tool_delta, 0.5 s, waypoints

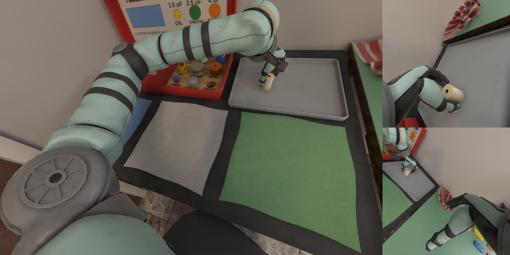R 354 112 51, 0 100 0, 34 0 94, 81, tips 13 -10 103, 18 89 104, 3 90 105. L 172 339 369, 0 100 0, -77 0 -64, 45, tips 13 -10 105, 17 -68 105, 3 -69 105. Base. Head 38 42. Camera 384, -17 83 54, 98 20 0

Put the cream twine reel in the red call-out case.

R500500500 L500500500500500500485t500493500i500509500m500509500 B500500500 E501499
